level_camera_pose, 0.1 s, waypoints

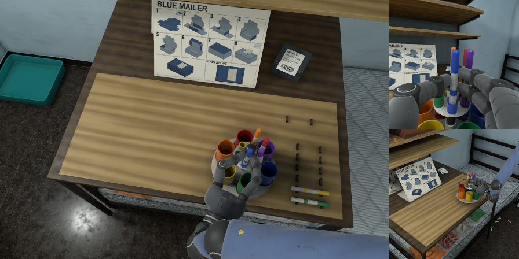R 134 799 296, 48 0 88, 88 2 -48, 9, tips 0 -16 176, 15 15 178, -15 16 178. Base. Camera 1797, -1 90 44, 100 1 0
R534700324548500588588502452009t500500500i500500500m500500500 B500500500

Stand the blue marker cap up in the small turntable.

R534700324548501588588502452000t500508497i500493498m500493498
